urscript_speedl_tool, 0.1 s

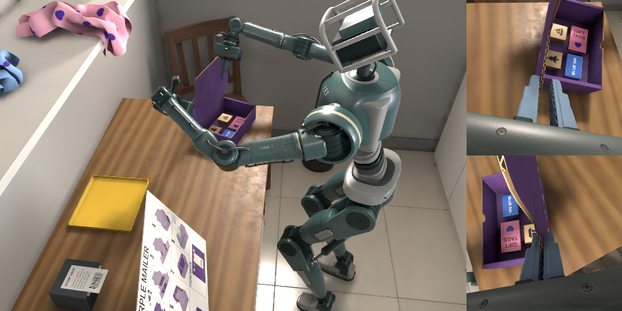R -69 1005 1583, -29 74 -61, -91 0 43, 2. L -187 1000 1327, 31 74 60, 89 0 -45, 14. Base. Camera 2009, -1 68 73, 100 2 0

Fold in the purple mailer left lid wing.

speedl(in_tool([0.000, 0.000, 0.000, 0.00, 0.00, 0.00]), a=5) # right
rq_move(254) # right
speedl(in_tool([0.000, 0.000, 0.000, 0.00, 0.00, 0.00]), a=5) # left
rq_move(227) # left
set_base([0.000, 0.000, 0.00])
